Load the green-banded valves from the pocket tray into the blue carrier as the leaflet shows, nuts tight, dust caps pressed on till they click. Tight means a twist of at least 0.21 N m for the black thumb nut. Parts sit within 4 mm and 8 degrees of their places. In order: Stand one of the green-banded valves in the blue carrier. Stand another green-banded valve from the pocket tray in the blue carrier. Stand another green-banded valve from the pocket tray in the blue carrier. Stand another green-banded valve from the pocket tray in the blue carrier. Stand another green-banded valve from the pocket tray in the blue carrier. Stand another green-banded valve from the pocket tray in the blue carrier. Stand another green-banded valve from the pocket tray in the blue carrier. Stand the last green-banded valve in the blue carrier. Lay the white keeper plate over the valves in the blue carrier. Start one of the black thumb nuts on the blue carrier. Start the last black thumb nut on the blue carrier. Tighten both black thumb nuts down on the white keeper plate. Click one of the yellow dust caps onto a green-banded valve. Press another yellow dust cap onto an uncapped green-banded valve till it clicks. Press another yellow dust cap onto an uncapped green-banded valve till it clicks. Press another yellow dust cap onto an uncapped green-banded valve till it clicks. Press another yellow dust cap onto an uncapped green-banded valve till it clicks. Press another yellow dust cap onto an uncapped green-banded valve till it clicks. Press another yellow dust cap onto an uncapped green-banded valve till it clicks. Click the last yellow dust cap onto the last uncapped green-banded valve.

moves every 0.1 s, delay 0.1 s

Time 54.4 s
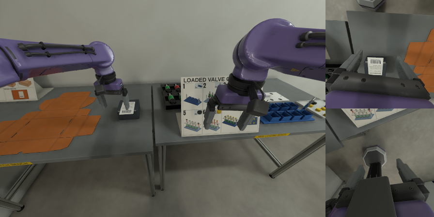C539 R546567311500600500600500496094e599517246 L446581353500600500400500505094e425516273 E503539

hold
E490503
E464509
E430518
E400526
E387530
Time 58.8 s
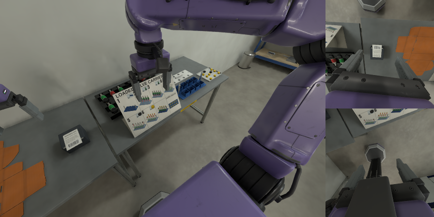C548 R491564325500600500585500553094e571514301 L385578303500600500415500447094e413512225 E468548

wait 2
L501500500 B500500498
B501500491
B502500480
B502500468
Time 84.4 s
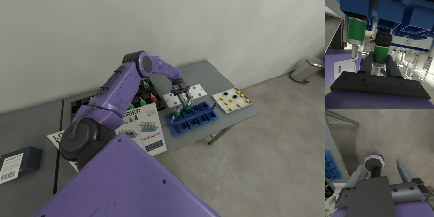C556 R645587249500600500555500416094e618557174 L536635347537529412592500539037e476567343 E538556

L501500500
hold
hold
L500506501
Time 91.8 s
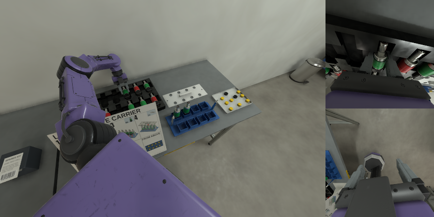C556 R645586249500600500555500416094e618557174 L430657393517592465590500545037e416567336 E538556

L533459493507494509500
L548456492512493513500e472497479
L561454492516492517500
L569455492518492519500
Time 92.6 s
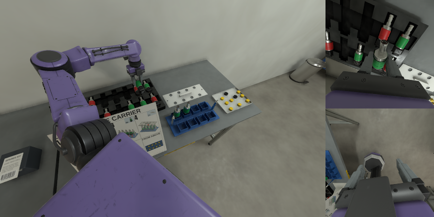C556 R645587249500600500555500416094e618557174 L464630389489599496581511558037e415553333 E538556

L579472487519500516500e574451515
L580476485519502515500e580458510
L580480484520504514500e586464504
L579484482520506514500e588471497
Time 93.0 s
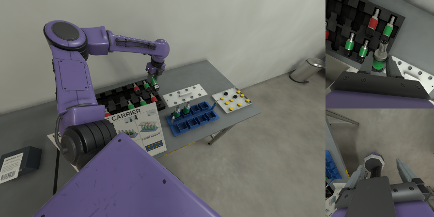C556 R645587249500600500555500416094e618557174 L489621385471594516578514561037e440538338 E538556

L578489480521508513500e589479491
L578493477522510512500e589486484
L578498473523511511500e589493477
L578503469525513510500e589501470
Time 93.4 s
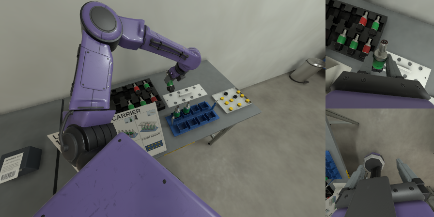C556 R645587249500600500555500416094e618557174 L514618379459582540581512557037e469533334 E538556

L576511465527513509500e589511463
L573518461529514508500e589518453
L564527459528513507500e583530451
L552533460527512507500e569542458
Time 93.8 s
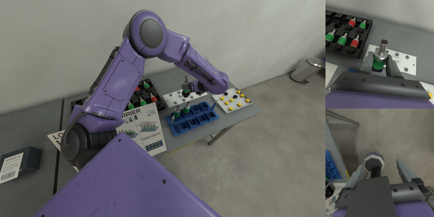C556 R645587249500600500555500416094e618557174 L538622368459561568588506548037e498537320 E538556

L537536467522509505500e549549474
L522534477516507503500e530547489
L510525488509504501500e514533499
L503515496e506520502
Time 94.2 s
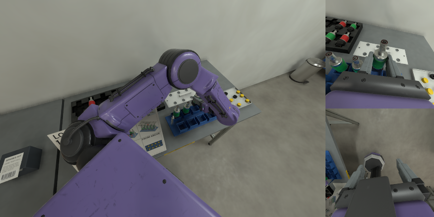C556 R645587249500600500555500416094e617557174 L550633358464541584592500539037e511552314 E538556

Le501507502
hold
hold
hold
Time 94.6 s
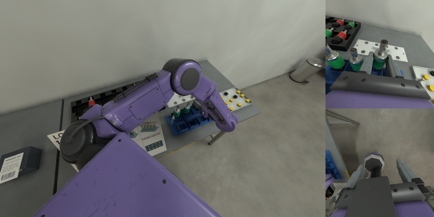C556 R645587249500600500555500416094e618557174 L551636357465540585592499538037e512554315 E538556

L500506499501500501500e500510504
L500512499e500518507
L500519499502500501500e501523506
L500521500
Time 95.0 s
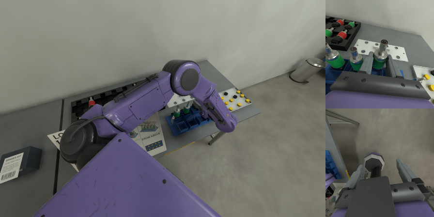C556 R645587249500600500555500416094e618557174 L551638357465539585592500538037e512558316 E538556

L500522499
L500520499e502518501
L499514499500500500500e500514503
Le498510505
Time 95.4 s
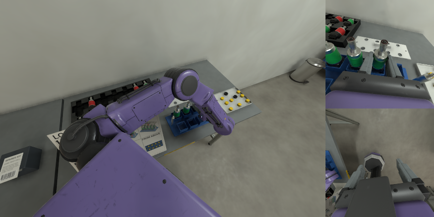C556 R645587249500600500555500416094e618557174 L551645357464538586592500538037e512564316 E538556

hold
hold
hold
L500501500499500500515
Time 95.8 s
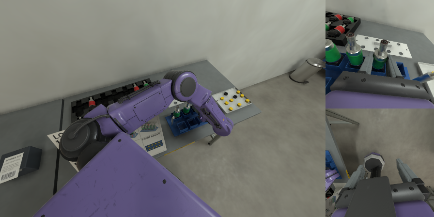C556 R645587249500600500555500416094e618557174 L551646357464538586592500538037e512565317 E538556

L500501500499500500508
hold
hold
L500498499
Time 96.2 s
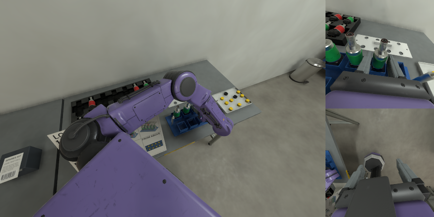C556 R645587249500600500555500416094e618557174 L551646357464538585592500538045e512565317 E538556

L502490495
L504479489
L505464483
L502454481499500499500e495461494
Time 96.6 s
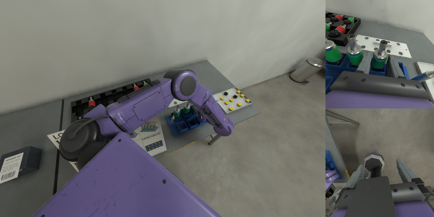C556 R645587249500600500555500416094e618557174 L552642355465538585592500538045e512561316 E538556

L489448486489499495500e473447513
L474448495478499491500e444440535
L456459509467500486500e411447557
L444474520461501483506e386467565
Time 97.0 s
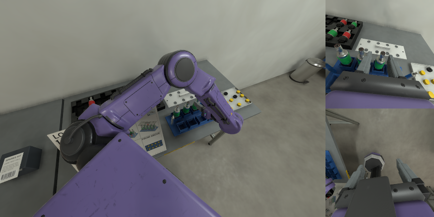C556 R645587249500600500555500416094e617557175 L548626351467551579592500538045e498543324 E538556

L436490529460500482500e372493562
L434501534461500482500e370515549
L435509538464499484500e378531533
L436514540467499485500e390539517
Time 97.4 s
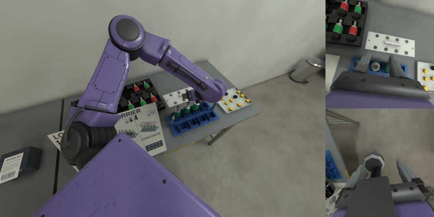C556 R645587249500600500555500416094e618557174 L529623359481585550593499538051e458544341 E538556

L437518541470498487500e407540504
L438520543473498488500e423540496
L439523544475498490500
L440524546477498490500
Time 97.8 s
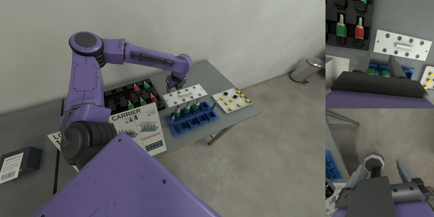C556 R645587249500600500555500416094e618557174 L509628373494598518592498540051e431556342 E538556

L441525547479499491500
L442526548481499492500
L443526549484500493500
L444527549487500495500
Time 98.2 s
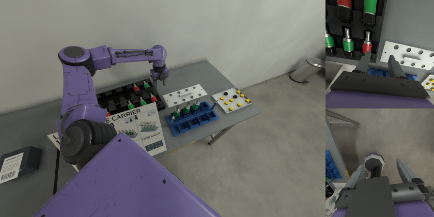C556 R645587249500600500555500416094e618557174 L490636388504600494591499542051e424563340 E538556

L447527549491500497500
L451526547e518519508
L461521539e518517507
L471516530501500500500
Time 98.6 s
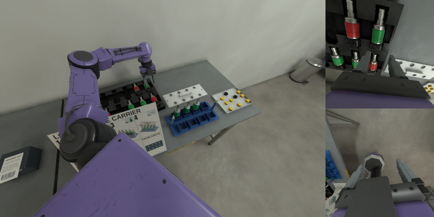C556 R645587249500600500555500416094e618557174 L473645403507598483591500542051e429569343 E538556

L484509518
hold
hold
L500500500
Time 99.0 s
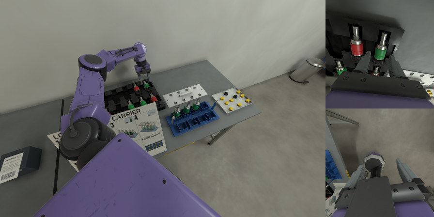C556 R645587249500600500555500416094e618557174 L467648409508598484591500542051e432571344 E538556

hold
hold
L501510501
L502520501
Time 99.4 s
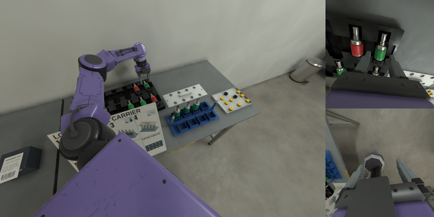C556 R645587249500600500555500416094e618557174 L467648409507598484591500542051e432571344 E538556

L502527501500499500500
L502528500
L501524501
L500520500
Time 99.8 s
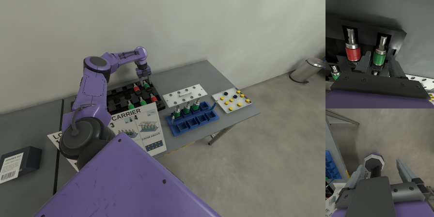C556 R645587249500600500555500416094e618557174 L468656410507598484591500542051e435574345 E538556

L500513500
L500507500500500500460
L500502500500500500460
L500500500500500500460
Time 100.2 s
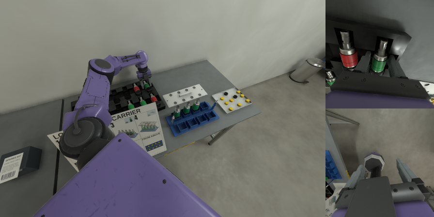C556 R645587249500600500555500416094e618557174 L468660410507598484590500543037e437576345 E538556

L500499500501500500490
L500498500500500500490
L500488500500500500490
L502477500501500500500
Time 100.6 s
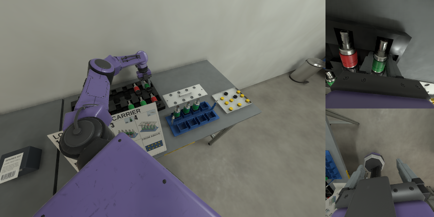C556 R645587249500600500555500416094e618557174 L468660410507598484591500543037e436576345 E538556

L511469499506502501500
L522466498512504502500
L538466496522506503500
L550464496531507504500e475477490
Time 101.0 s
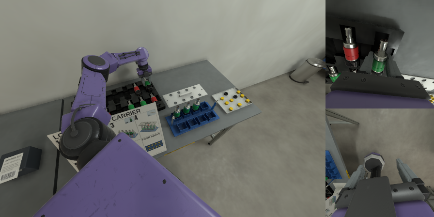C556 R645587249500600500555500416094e618557174 L472651410505600492592498540037e431569343 E538556

L561461494539507504500e478481490
L567457491543507503500e489483494
L571455488545506502500e503483499
L572455485545505503500e519484505
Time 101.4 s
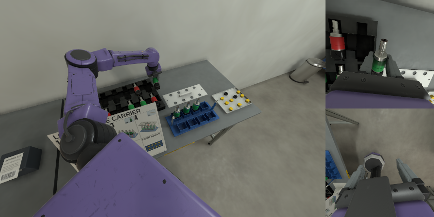C556 R645587249500600500555500416094e618557174 L490639408501594533594488531037e426563341 E538556

L573456482546503503500e537484510
L573458479546501503500e556486513
L572461475545499504500e573487512
L572465471543497505500e589493508
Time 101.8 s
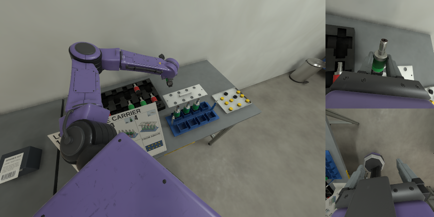C556 R645587249500600500555500416094e618557174 L513626403499567575596480519037e441558345 E538556

L571472465540495507500e602500500
L570478460536493508500e606512491
L569490454527492509500e602521481
L567501451516492510500e592527473
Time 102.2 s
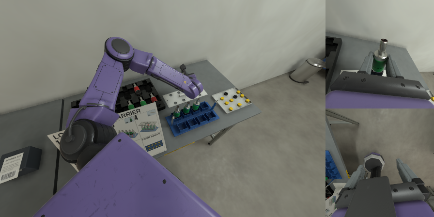C556 R645587249500600500555500416094e618557174 L535617392490529595597480516037e473559343 E538556

L562516449507491511500e584534465
L557526449501491511500e577538458
L549536451498490511500e566545453
L542539456497491510500
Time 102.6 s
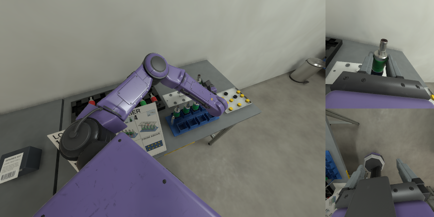C556 R645587249500600500555500416094e618557174 L555622376477518596596490525037e499571331 E538556

L531536465498493508500
L521529475499495506500
L511518486
hold
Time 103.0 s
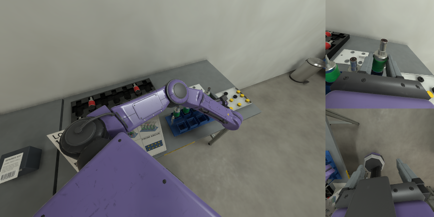C556 R645587249500600500555500416094e617557174 L565633365467517593594500534037e511583318 E538556

hold
hold
hold
hold
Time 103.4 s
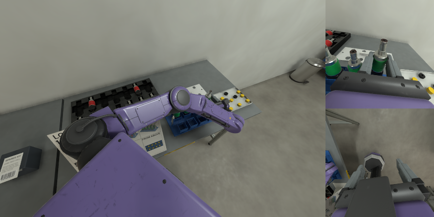C556 R645586249500600500555500416094e618557174 L566634364467517593594500534037e511584317 E538556

L500506500
L500513500
L499520500
L499522500
L500522500
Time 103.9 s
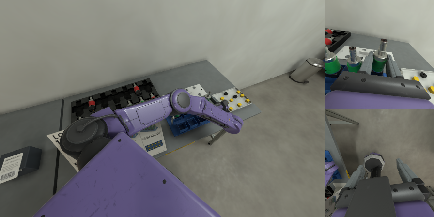C556 R645586249500600500555500416094e618557174 L566639365466517593594500534037e512588314 E538556

L499522499499500500500
L499515500
hold
hold
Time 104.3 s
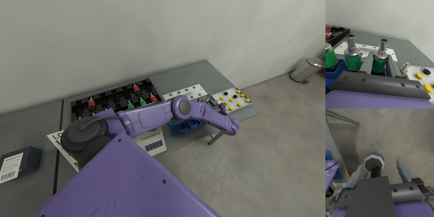C556 R645587249500600500555500416094e618557174 L566645365467517593594500534037e513592311 E538556

hold
hold
L499502500499500500515
L499502500499500500508
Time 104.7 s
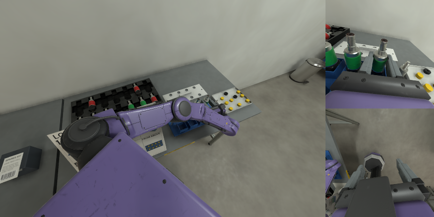C556 R645587249500600500555500416094e618557174 L567645365467517593594500534046e513592311 E538556

L499501500
hold
L500498499
L501489494e498494506
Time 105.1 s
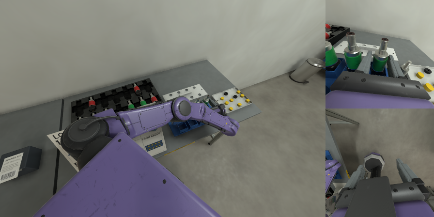C556 R645587249500600500555500416094e618557174 L566645364467518593594500534045e513592311 E538556

L501477487e497486511
L499462480
L494450476499500500500e495454521
Re500500500 L479444479496500498500e490425525
